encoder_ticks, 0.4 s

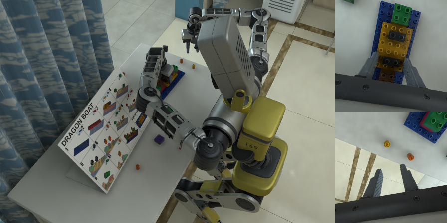R joints 110 77 -109 104 -86 89 -101, 400 -400 82, 1 0 -100, 80 60 0, 38. L joints 96 -14 -103 58 109 -65 155, 446 -190 49, -1 -29 -96, -100 5 0, 53. Torso joints 234. Base. Camera -128 811 1274, 30 -54 -79, -88 -48 0
3303,2926,805,3232,1070,3064,901,38,3135,1889,875,2705,3292,1304,3812,53,234,0,0,2048

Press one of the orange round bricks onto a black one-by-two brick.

3296,2914,806,3225,1071,3057,871,38,3158,1911,892,2731,3297,1280,3801,53,234,0,0,2048
